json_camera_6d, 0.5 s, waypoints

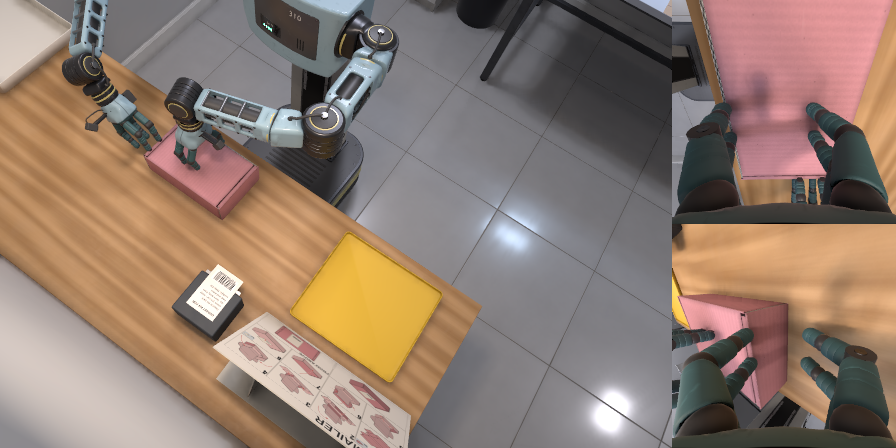R -502 -220 1293, 41 64 64, -71 -21 67, 50, tips 19 -39 131, 19 27 130, -19 27 130, -19 -39 130. L -350 -182 1258, -11 39 91, -57 73 -38, 79, tips 18 31 136, 19 -64 133, -19 -64 132, -19 37 136. Base. Camera 1215, 10 -38 -92
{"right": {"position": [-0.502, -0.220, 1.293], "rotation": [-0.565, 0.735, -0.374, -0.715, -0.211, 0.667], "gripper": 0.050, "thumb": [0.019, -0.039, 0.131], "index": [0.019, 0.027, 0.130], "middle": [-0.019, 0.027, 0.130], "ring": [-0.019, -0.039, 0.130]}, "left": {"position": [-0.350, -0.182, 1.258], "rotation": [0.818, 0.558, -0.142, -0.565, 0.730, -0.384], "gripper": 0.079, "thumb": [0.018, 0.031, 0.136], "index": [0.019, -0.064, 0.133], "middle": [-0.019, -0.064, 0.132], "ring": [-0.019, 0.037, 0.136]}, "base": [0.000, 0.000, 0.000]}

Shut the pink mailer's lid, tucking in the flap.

{"right": {"position": [-0.502, -0.216, 1.303], "rotation": [-0.565, 0.739, -0.367, -0.727, -0.236, 0.645], "gripper": 0.035, "thumb": [0.019, -0.031, 0.131], "index": [0.019, 0.026, 0.130], "middle": [-0.019, 0.026, 0.130], "ring": [-0.019, -0.026, 0.130]}, "left": {"position": [-0.339, -0.193, 1.274], "rotation": [0.817, 0.559, -0.140, -0.567, 0.737, -0.367], "gripper": 0.095, "thumb": [0.018, 0.053, 0.130], "index": [0.019, -0.065, 0.132], "middle": [-0.019, -0.065, 0.131], "ring": [-0.019, 0.054, 0.135]}, "base": [0.000, 0.000, 0.000]}
